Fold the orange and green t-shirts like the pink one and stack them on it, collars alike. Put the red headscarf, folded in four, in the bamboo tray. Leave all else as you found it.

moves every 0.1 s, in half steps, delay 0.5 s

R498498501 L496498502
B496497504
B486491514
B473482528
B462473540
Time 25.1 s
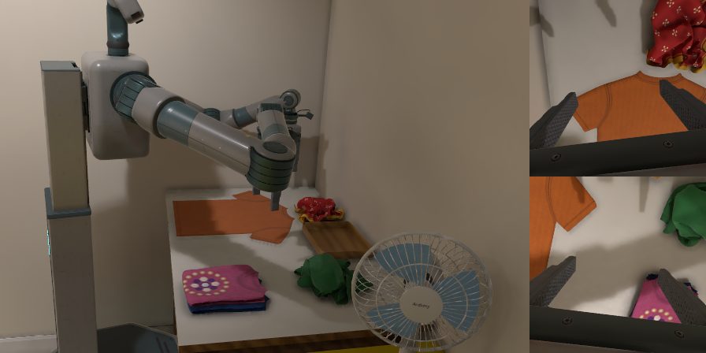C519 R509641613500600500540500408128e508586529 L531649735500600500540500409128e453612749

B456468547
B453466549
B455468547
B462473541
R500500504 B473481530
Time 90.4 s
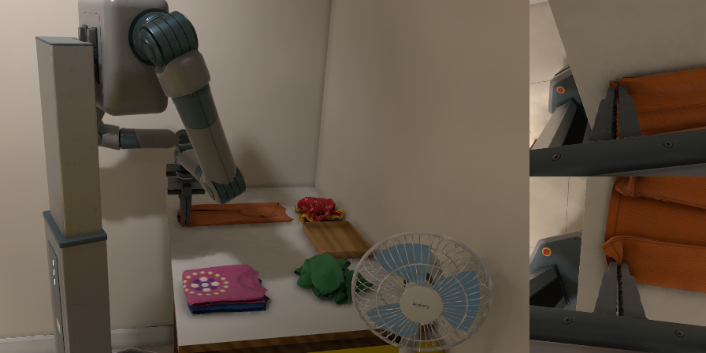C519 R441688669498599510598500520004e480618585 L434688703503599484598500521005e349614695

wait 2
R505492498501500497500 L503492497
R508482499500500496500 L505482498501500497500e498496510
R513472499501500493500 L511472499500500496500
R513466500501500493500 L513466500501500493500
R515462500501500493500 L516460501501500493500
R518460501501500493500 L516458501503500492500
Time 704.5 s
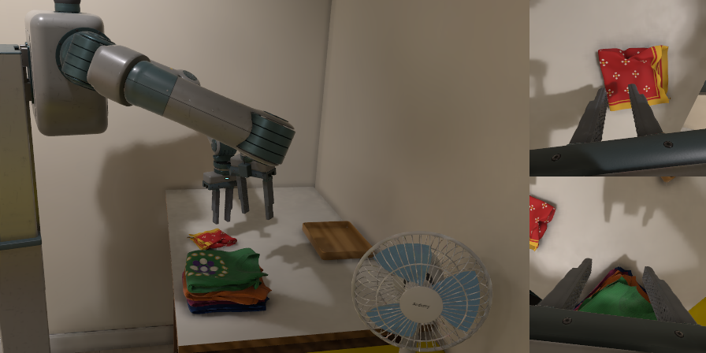C519 R504644592514599503578491438080e505564507 L476673645499600500418499443033e431570708

L500524496496498502497
L502534495497498503500
L500534496497500503500
L500530496497500503500
L499526498497500503500
L499524498
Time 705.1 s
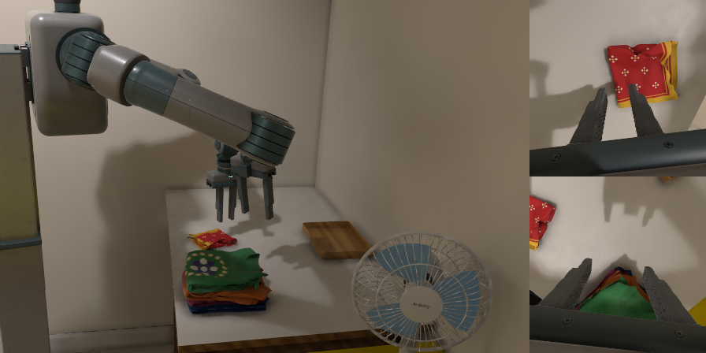C519 R504644592514599503578491438080e505564507 L478674647499600500418499443033e431570708

L497524499
L498522501
L498522501
L498520501
L496518500
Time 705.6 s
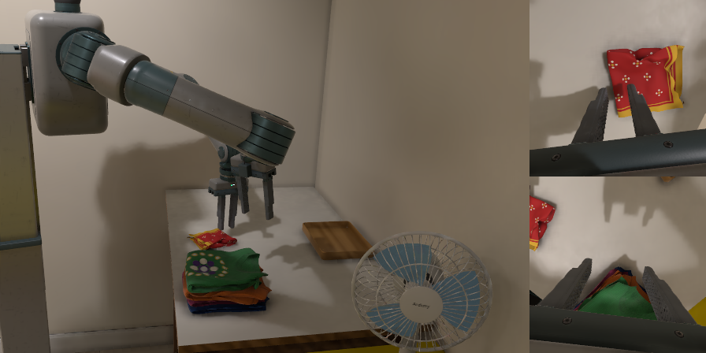C519 R504644592514599503578491438080e505564507 L478680646497600498418496443030e431574705

L497514499
L498512501
hold
hold
L498500501
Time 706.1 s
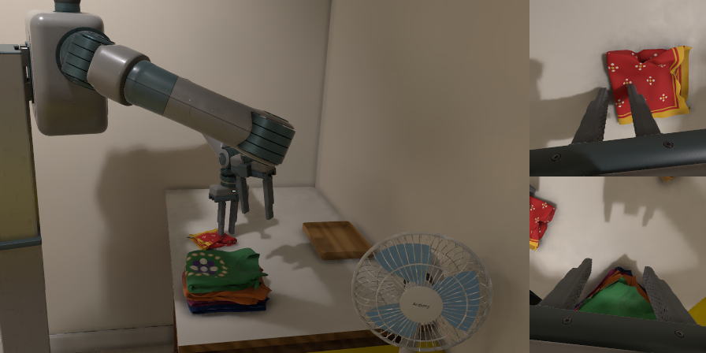C519 R504644592514599503578491438080e505564507 L478686646496600497418495443030e431578703

hold
hold
hold
L496498500
L495498498500500500496
L493498499
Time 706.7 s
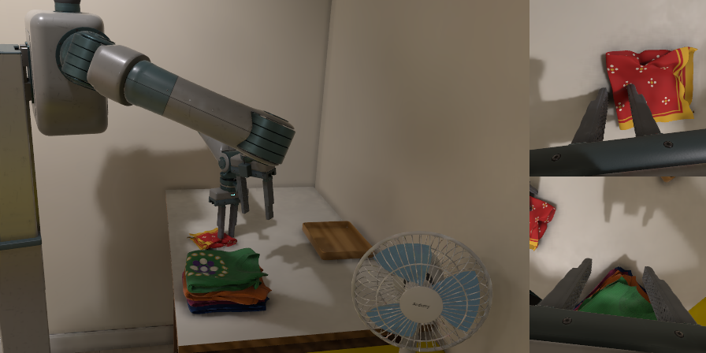C519 R504644592514599503578491438080e505564507 L478689646496600497418495443030e431579702

L495498498500500500497
L495498498
L495498498500500500497
L493498499
L493496499500500500495
L493498499
L494498496500500500497
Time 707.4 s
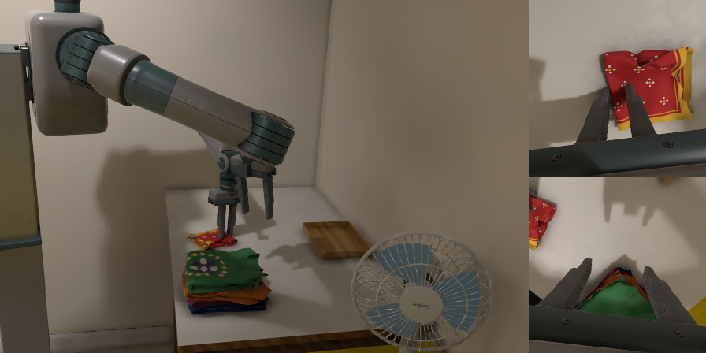C519 R504644592514599503578491438080e505564507 L478689645496600497418495443023e431579702

L494498496
L494498496500500500497
hold
L493498499
hold
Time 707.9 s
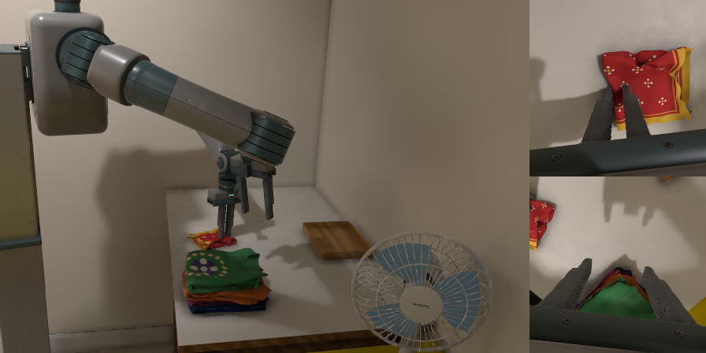C519 R504644592514599503578491438080e505564507 L477688645496600498418495443012e430579702

L496498500500500500497
hold
L498498501500500500495
hold
hold
